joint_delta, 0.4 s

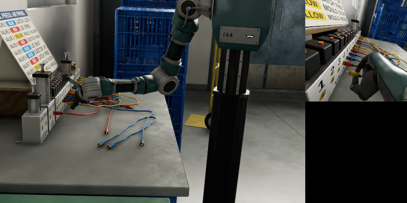R joints -16 16 44 93 -40 -97 124, 111 -637 40, -12 -56 -82, -91 -26 31, 1, tips 18 34 106, 18 57 108, 7 45 62, -10 44 56, -22 42 50. Torso joints 762. Base. Camera 1370 104 492, -92 -28 -28, -31 95 5

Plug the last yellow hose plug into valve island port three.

R518504566526604483424499t502513493i503487492m500501499r500500500l500500500 B500500500
